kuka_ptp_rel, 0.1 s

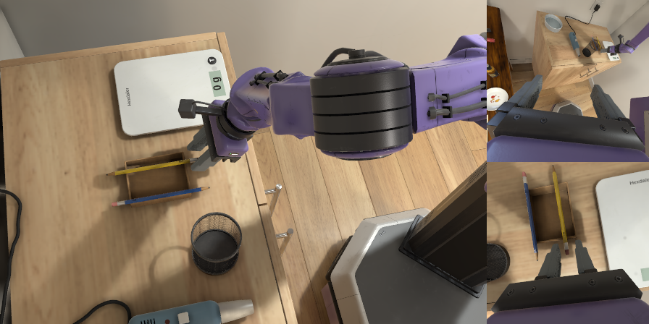R joints 123 20 -53 127 145 -48 66, 254 -595 36, 31 -35 -89, -71 -71 4, 30. L joints 149 33 33 110 21 -46 135, 480 35 321, 6 -77 -64, -90 -31 30, 94. Torso joints 753. Camera 612 -340 952, -39 -18 -90, -54 84 7

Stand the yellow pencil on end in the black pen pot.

R: PTP_REL {A1 -0.14, A2 0.19, A3 0.13, A4 -0.24, A5 0.05, A6 0.08, A7 -0.08}
